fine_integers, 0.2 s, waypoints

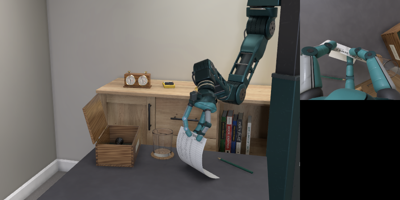R -59 569 155, 4 43 -90, 96 -26 -8, 26, tips 0 -46 152, 6 3 151, -9 5 153. Camera -918 1480 596, 74 -62 -25, -64 -77 0
-5878,56861,15491,-22228,-16773,-4229,2587,0,-4644,15235,569,328,15074,-926,535,15317

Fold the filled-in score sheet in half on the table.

-5942,56674,14935,-21630,-16354,-5042,1122,0,-4676,15227,192,131,14868,-698,434,15212
